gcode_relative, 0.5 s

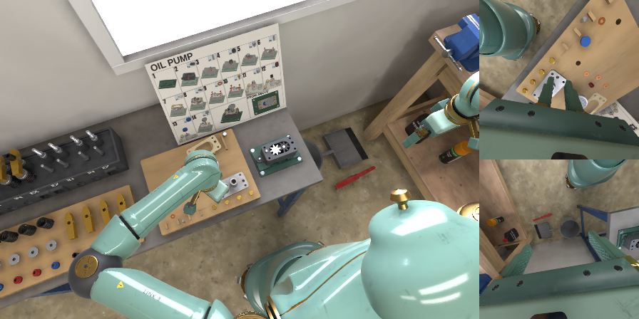R 310 -381 236, 0 0 -100, 0 100 0, 110. L 421 212 107, 0 -1 -100, 87 49 0, 22. Base. Camera 189 211 953, 33 -13 -94, -38 -93 0

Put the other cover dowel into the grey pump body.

T2 G91 G1 X-30.4 Y93.5 Z-23.7 A0.0 B0.0 C0.0 S16.9
